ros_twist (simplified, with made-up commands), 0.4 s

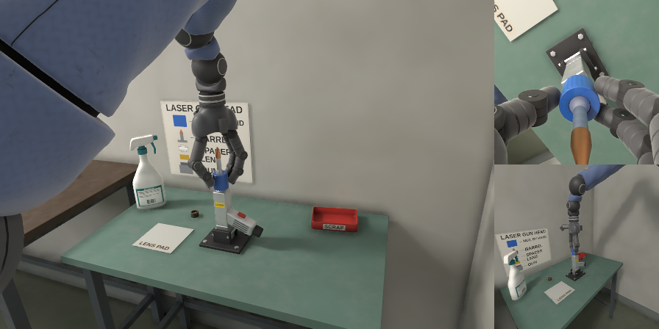R 645 -466 189, 1 0 -100, 46 -89 0, 31, tips 0 -27 177, 15 27 178, -15 26 178. Base. Camera -152 -473 525, 93 -7 -36, -10 -99 -6

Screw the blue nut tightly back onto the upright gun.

twist: {linear: {x: 0.003, y: -0.001, z: 0.001}, angular: {x: 0.01, y: 0.01, z: -1.82}}
gripper: {position: 0.013}
thumb: {thumb_x: 0.000, thumb_y: 0.038, thumb_z: -0.011}
index: {index_x: 0.000, index_y: -0.028, index_z: -0.007}
middle: {middle_x: 0.000, middle_y: -0.030, middle_z: -0.007}
cmd_vel: {linear: {x: 0.000, y: 0.000}, angular: {z: 0.000}}
